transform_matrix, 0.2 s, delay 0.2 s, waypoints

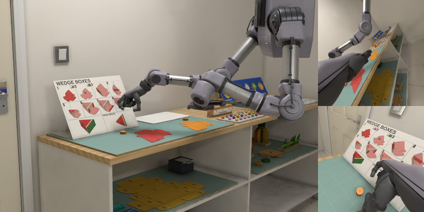R 699 -155 919, 14 24 -96, 94 -34 5, 28, tips 16 17 108, 24 77 110, 5 44 74, -11 39 66, -27 38 59. L 355 168 932, 0 -34 -94, 0 94 -34, 28, tips 56 -104 74, 30 -140 101, 5 -153 102, -20 -144 98, -44 -120 88. Base. Camera 474 1899 1297, 4 -99 -17, -100 -4 0
right matrix: 0.313 0.939 0.141 0.699 0.909 -0.340 0.242 -0.155 0.275 0.052 -0.960 0.919; gripper: 0.028; thumb: 0.016 0.017 0.108; index: 0.024 0.077 0.110; middle: 0.005 0.044 0.074; ring: -0.011 0.039 0.066; little: -0.027 0.038 0.059
left matrix: -1.000 0.001 0.002 0.355 0.000 0.940 -0.341 0.168 -0.002 -0.341 -0.940 0.932; gripper: 0.028; thumb: 0.056 -0.104 0.074; index: 0.030 -0.140 0.101; middle: 0.005 -0.153 0.102; ring: -0.020 -0.144 0.098; little: -0.044 -0.120 0.088
base: 0.000 0.000 0.000

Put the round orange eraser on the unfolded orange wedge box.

right matrix: 0.311 0.940 0.138 0.698 0.911 -0.336 0.238 -0.155 0.270 0.051 -0.962 0.879; index: 0.024 0.077 0.109; little: -0.027 0.038 0.060
left matrix: -1.000 0.001 0.002 0.355 0.000 0.940 -0.340 0.168 -0.002 -0.340 -0.940 0.893; gripper: 0.027; index: 0.030 -0.143 0.097; little: -0.045 -0.122 0.085
